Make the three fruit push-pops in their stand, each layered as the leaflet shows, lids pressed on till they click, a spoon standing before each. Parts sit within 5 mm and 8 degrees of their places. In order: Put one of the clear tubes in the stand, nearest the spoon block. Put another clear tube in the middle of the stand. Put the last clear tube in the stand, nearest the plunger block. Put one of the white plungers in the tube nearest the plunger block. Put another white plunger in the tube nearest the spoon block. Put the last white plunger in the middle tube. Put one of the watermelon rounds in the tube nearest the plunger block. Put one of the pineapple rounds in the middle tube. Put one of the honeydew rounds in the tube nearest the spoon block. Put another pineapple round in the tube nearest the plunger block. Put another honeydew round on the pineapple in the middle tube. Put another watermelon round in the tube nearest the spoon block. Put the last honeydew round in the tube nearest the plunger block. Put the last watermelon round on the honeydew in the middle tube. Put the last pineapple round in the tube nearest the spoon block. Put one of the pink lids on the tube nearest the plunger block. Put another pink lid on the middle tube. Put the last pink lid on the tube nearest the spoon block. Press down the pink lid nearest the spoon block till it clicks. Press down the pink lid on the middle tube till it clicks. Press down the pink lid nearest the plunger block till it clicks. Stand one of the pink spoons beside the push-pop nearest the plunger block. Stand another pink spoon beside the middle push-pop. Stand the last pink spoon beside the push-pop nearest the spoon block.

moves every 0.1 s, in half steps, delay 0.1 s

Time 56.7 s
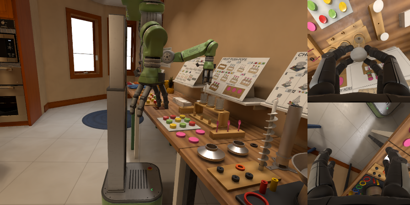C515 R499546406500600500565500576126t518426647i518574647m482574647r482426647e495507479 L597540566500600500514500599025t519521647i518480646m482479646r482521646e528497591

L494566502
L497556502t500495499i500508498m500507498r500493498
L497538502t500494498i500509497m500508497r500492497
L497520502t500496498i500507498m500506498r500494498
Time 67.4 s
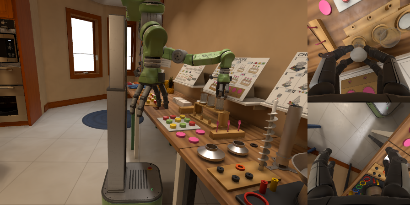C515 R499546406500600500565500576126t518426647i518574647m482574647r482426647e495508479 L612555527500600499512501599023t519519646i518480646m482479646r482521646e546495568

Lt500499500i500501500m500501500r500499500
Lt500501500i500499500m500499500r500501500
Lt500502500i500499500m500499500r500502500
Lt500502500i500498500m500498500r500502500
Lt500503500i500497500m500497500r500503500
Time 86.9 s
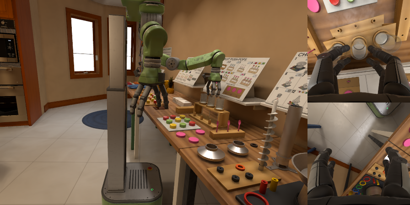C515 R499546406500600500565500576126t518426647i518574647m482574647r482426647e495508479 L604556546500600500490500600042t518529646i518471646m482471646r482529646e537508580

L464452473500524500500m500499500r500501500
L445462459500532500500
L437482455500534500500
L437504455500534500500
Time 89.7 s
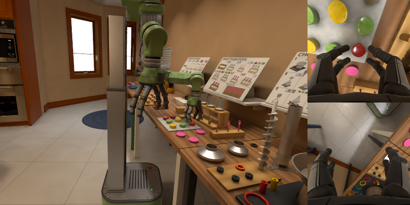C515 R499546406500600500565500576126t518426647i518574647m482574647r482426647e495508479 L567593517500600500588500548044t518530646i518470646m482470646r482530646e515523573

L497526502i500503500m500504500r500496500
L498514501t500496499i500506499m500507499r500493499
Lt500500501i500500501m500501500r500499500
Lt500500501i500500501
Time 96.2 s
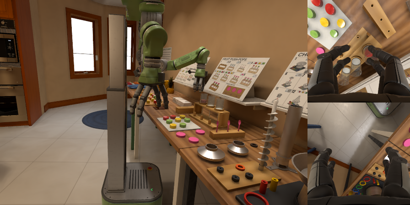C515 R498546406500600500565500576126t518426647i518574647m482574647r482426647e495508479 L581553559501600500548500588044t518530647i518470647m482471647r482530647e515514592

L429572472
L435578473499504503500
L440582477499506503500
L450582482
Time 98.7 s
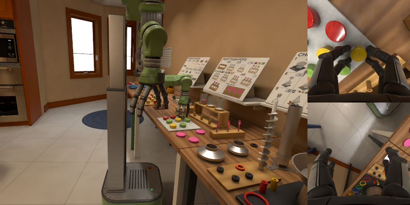C515 R498546406500600500565500576126t518426647i518574647m482574647r482426647e495508479 L557598549500600500554500584038t518527647i518473646m482473647r482526647e497533597

Lt500494500m500505500
Lt500495500i500505500m500505500r500495500
Lt500498499m500502499r500498499
L498500501t500496498i500507497m500506498r500494498
Lt500497498m500505498r500495498
Lt500497499i500506498m500504499
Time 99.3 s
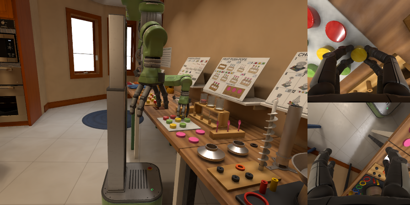C515 R498546406500600500565500576126t518426647i518574647m482574647r482426647e495508479 L557598549500600500554500584025t518521646i518480647m482480646r482521646e496533597

Lm500503499
hold
hold
L501474502
L504446502500498500500
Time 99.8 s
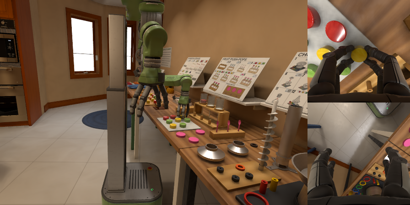C515 R498546406500600500565500576126t518426647i518574647m482574647r482426647e495508479 L557598549500600500554500584024t519521646i518481647m482481646r482520646e497533597

L517424501500494500500
L531410499500490500500t500496499
L544404498500488500500i500506498m500504499r500494499
L551406498500488500500m500505499
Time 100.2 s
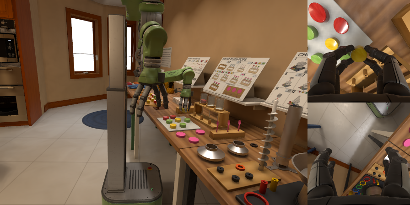C515 R498546406500600500565500576126t518426647i518574647m482574647r482426647e495508479 L562580549500600500549500587024t519521646i518481647m482481646r482520646e502529594

L558410498501488502500i500507498r500494498
L564414499501486502500
L567418497502486499500i500506498m500503499r500495498
L572420496502486499500t500497499i500505498r500496499
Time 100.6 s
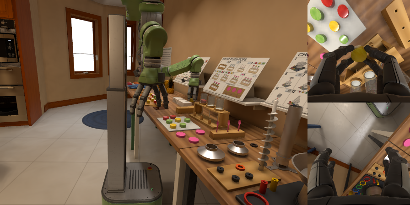C515 R499546406500600500565500576126t518426647i518574647m482574647r482426647e495508479 L573564548500600500542500591023t519520646i518481647m482481646r482520646e511522589

L579428497500486500500
L584440498500486500500
L584464498499490498500i500505499e569450477
L577490498499492498500i500506499e560462482
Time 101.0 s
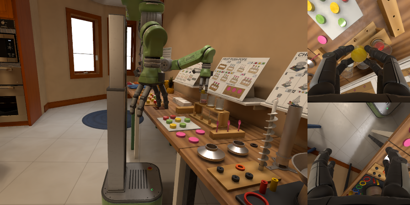C515 R499546406500600500565500576126t518426647i518574647m482574647r482426647e495508479 L590548547499600500532500595024t519520646i518481646m482481646r482520646e527510583

L555510500499494498500t500496499i500506498m500504499r500495498
L531520499501496497500i500507498m500505499r500494498
L512518500
L501514502498498497500
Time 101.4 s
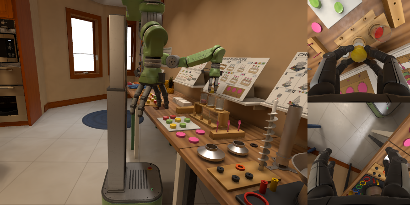C515 R499546406500600500565500576126t518426647i518574647m482574647r482426647e495508479 L604549546499600501527500596023t519520646i518481647m482481646r482520646e537504580

Lt500497499i500506498m500503499r500496499
Li500505498
hold
hold
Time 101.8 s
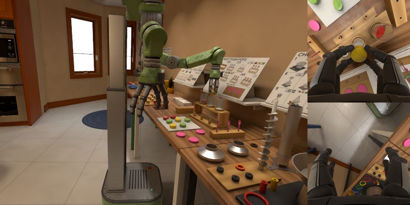C515 R498546406500600500565500576126t518426647i518574647m482574647r482426647e495508479 L604551546500600500526500596023t519520646i518481646m482481646r482520646e537506580

L498512501
L498522504
L498520504
L497512502t500498499i500504499m500502499r500497499
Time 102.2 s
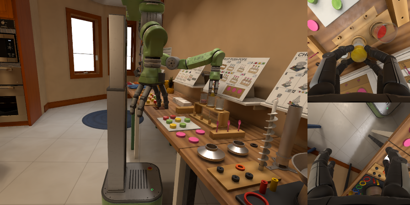C515 R499546406500600500565500576126t518426647i518574647m482574647r482426647e495508479 L604554546500600500526500596023t519520646i518481646m482481646r482520646e536507580

L497506502t500499500i500501500m500501500r500499500
L498500501500500500500t500501500i500499500m500499500r500501500
Lt500501500m500499500r500501500
Lt500502500i500498500m500498500r500502500
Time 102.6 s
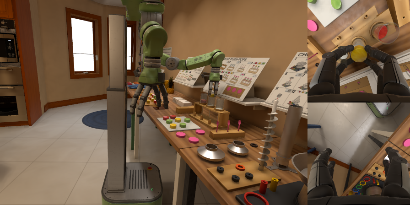C515 R498546406500600500565500576126t518426647i518574647m482574647r482426647e495508479 L604556546500600500526500596026t519521646i518480646m482480646r482521646e536508580

Lt500503500i500497500m500497500r500502500
Lt500506500i500492500m500493500r500506500
Li500491500m500493500
Li500494500
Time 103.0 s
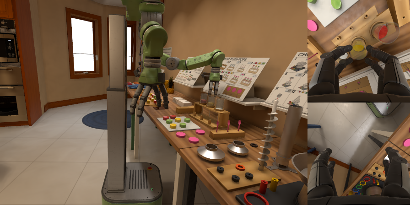C515 R499546406500600500565500576126t518426647i518574647m482574647r482426647e495508479 L604556546500600500526500596035t519526646i518475646m482475646r482525647e536508580

Li500498500
hold
hold
L486478500t500502500i500499500m500498500r500502500
L470462493
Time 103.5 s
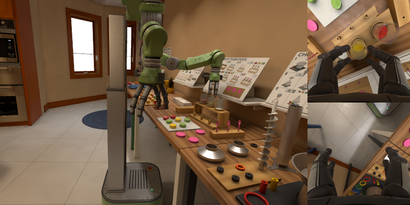C515 R499546406500600500565500576126t518426647i518574647m482574647r482426647e495508479 L604555546500600500526500596041t519528646i518471646m482472646r482528647e536508580

L441474483
L417496475
L409524473
L410548472
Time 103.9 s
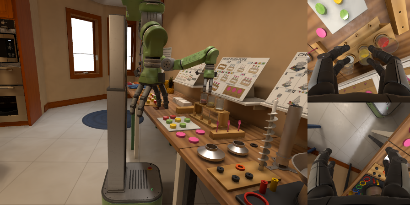C515 R499546406500600500565500576126t518426647i518574647m482574647r482426647e495508479 L591551542501600500526500597044t519530646i518470646m482470646r482530647e528510581

L419564474
L426572479
L432578480
L438582481
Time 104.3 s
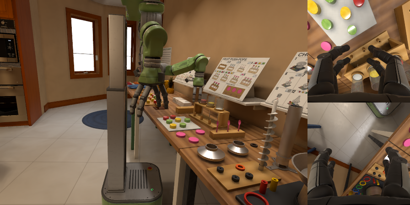C515 R499546406500600500565500576126t518426647i518574647m482574647r482426647e495508479 L574566536500600500526500596044t519530646i518470646m482470646r482530647e516520582

L445580485498498501500
L457574489
L474558493
L487540499
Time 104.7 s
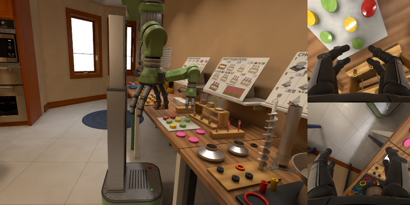C515 R498546406500600500565500576126t518426647i518574647m482574647r482426647e495508479 L563583533500600500525500597044t519530646i518470646m482470646r482530647e508528585

L494524502
L496514500
hold
hold
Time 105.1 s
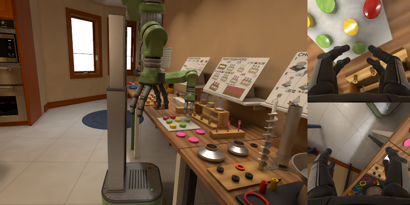C515 R499546406500600500565500576126t518426647i518574647m482574647r482426647e495508479 L562588533500600500525500597044t519530646i518470646m482470646r482530647e506530586

hold
L499516503
L499534503
L499540503
L498534501t500498500i500502500m500502500r500498500
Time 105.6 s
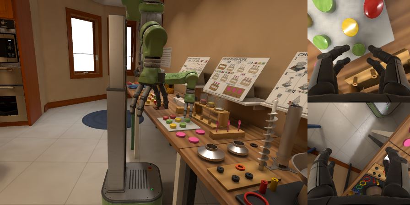C515 R498546406500600500565500576126t518426647i518574647m482574647r482426647e495508479 L562592533500600500525500597044t519530646i518470646m482470646r482530647e507530586

L498526501t500497499i500505499m500505499r500495499
L498516501t500498500i500502500m500502500r500498500
Lt500498500i500503500m500503500r500496500
Lt500496500i500506499m500506499r500494499
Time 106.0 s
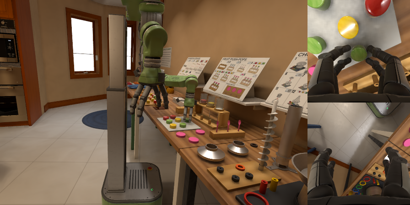C515 R499546406500600500565500576126t518426647i518574647m482574647r482426647e495508479 L562598532500600500526500597038t519528646i518473646m482473646r482527646e507531586

Lt500498500i500502500m500502500r500498500
Lt500494501i500504501m500504501r500496501
Lt500496501i500503501m500503501r500497501
Lt500495500i500504500m500504500r500496500
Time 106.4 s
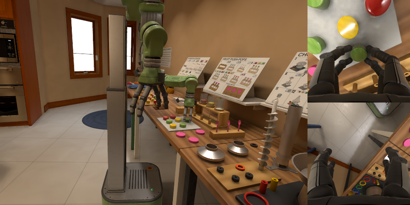C515 R499546406500600500565500576126t518426647i518574647m482574647r482426647e495508479 L562598533500600500525500597031t519524646i518477646m482476646r482523646e507531586

Lt500495500i500505500m500505500r500495500
Lt500497499i500503499m500503499r500497499
Lt500495498i500507498m500507498r500493498
hold
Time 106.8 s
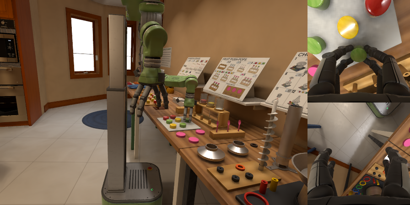C515 R499546406500600500565500576126t518426647i518574647m482574647r482426647e495508479 L562598533500600500525500597024t519519647i518480647m482479647r482520647e507531586

Lr500494498
hold
hold
L501474502
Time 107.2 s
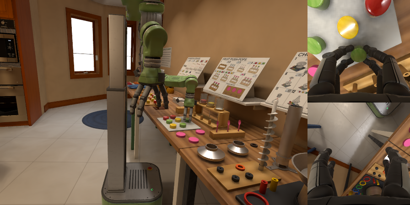C515 R499546406500600500565500576126t518426647i518574647m482574647r482426647e495508479 L562598533500600500525500597021t519518646i518481646m482481646r482519646e506531586

L506446501
L519422500
L534410497
L547406496
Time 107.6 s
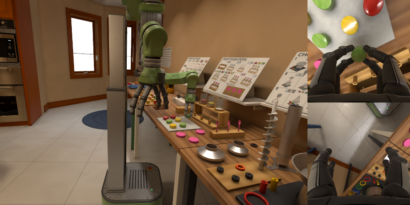C515 R498546406500600500565500576126t518426647i518574647m482574647r482426647e495508479 L565585532500600499526501597020t519518646i518482646m482482646r482518646e509528584

L555406493
L562410493
L565414494
L569418493
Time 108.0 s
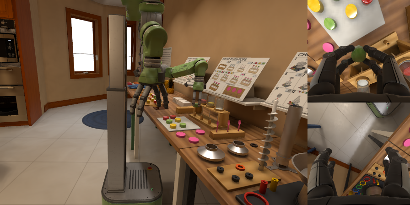C515 R499546406500600500565500576126t518426647i518574647m482574647r482426647e495508479 L576568531500600499525501597020t519518646i518482646m482482646r482518646e518521579

L572422494502500499500
L578428492t499498500m500503499
L583440492t499499500i500503499m500502499r500497499
L584464491r500496499
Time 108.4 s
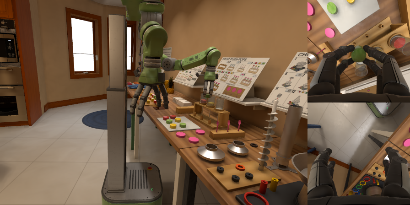C515 R499546406500600500565500576126t518426647i518574647m482574647r482426647e495508479 L593552529500600500525500597019t519517646i518482646m482482646r482518646e532508573

L580488491t500498499i500504499m500503499
L558508494m500504499
L532518498
L513518501
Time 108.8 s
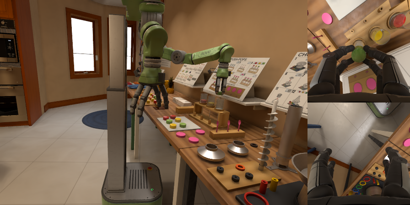C515 R499546406500600500565500576126t518426647i518574647m482574647r482426647e495508479 L609548527499600501525499597020t519518646i518482646m482482646r482518646e545496568

L501512502
L497506502
hold
L498500501
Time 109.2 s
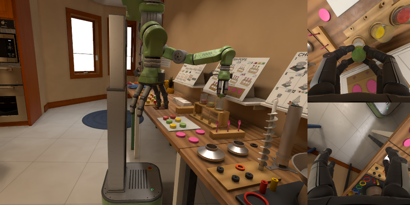C515 R498546406500600500565500576126t518426647i518574647m482574647r482426647e495508479 L611551527500600500525500597020t519518646i518482646m482482646r482518646e546496568

hold
L498500501
L497510502
L498520504
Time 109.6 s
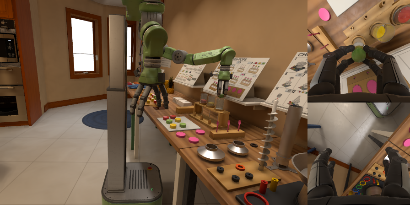C515 R499546406500600500565500576126t518426647i518574647m482574647r482426647e495508479 L612552526500600500526500597020t519518646i518482646m482482646r482518646e546496568

L498520504
L498512501i500503499m500503499r500497499
Lt500499500i500501500m500501500r500499500
L497500502t500501500i500499500m500499500r500501500
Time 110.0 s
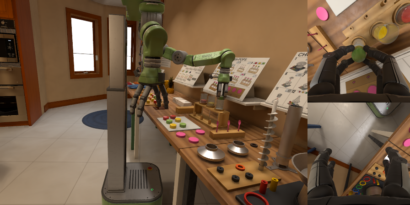C515 R499546406500600500565500576126t518426647i518574647m482574647r482426647e495508479 L612556527500600500526500597019t519518646i518482646m482482646r482518646e546497568

Lt500502500i500498500m500498500r500501500
Lt500502500i500498500m500498500r500502500
Lt500502500i500497500m500497500r500503500
Lt500505500i500493500m500494500r500507500
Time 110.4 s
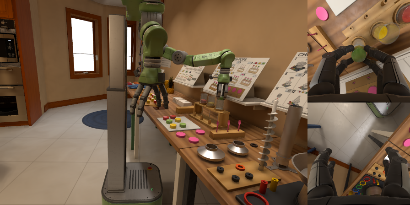C515 R499546406500600500565500576126t518426647i518574647m482574647r482426647e495508479 L612556526500600500526500597023t519520646i518481646m482480646r482519646e546497568

Lt500507500i500490500m500492500r500510500
Lt500506500i500489500m500494500r500507500
Li500495500
Lt500502500i500499500
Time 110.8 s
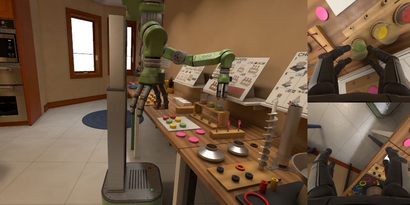C515 R499546406500600500565500576126t518426647i518574647m482574647r482426647e495508479 L612556526500600500526500597039t519527646i518472646m482473646r482528646e546497568

Li500502500
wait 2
L488476500500498500500t500501500i500499500m500498500r500501500
L475456495500496500500
L448452486500492500500
